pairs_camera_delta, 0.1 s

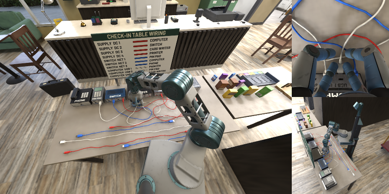R -77 49 798, 0 58 82, -81 -48 34, 30, tips 0 -28 157, 28 0 157, 0 21 159, -21 0 159. Base. Head 16 54. Camera 719, 0 -59 -81

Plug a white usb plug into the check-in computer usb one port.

position x=-3 y=-9 z=+12 rotation rx=+0.2 ry=+0.0 rz=-0.1 grip=-15 thumb thumb_x=+0 thumb_y=+0 thumb_z=+0 index index_x=+0 index_y=+0 index_z=+0 middle middle_x=+0 middle_y=-12 middle_z=-5 ring ring_x=+12 ring_y=+0 ring_z=-5 | base forward=+0 left=+0 turn_left=+0.0
